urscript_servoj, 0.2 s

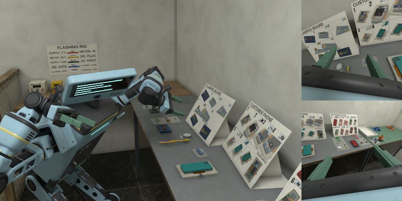R joints 54 86 52 138 -91 88 22, 376 -378 1171, 95 7 -30, 17 -92 35, 110. L joints 163 26 -104 113 -115 116 76, 555 204 1065, 66 62 -42, 36 -75 -55, 78. Torso joints 264. Base. Camera 955 -1167 1540, -37 88 -29, 93 38 -3
servoj([0.9459, 1.4938, 0.9036, 2.4097, -1.5864, 1.5277, 0.3784]) # right
rq_move(0) # right
servoj([2.8408, 0.4560, -1.8101, 1.9674, -2.0026, 2.0181, 1.3316]) # left
rq_move(74) # left
set_torso([0.264])
set_base([0.000, 0.000, 0.0000])

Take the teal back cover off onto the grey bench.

servoj([0.9437, 1.4959, 0.9008, 2.4087, -1.5890, 1.5259, 0.3789]) # right
servoj([2.8398, 0.4559, -1.8110, 1.9662, -2.0046, 2.0157, 1.3301]) # left
set_base([-0.017, 0.019, -0.0945])
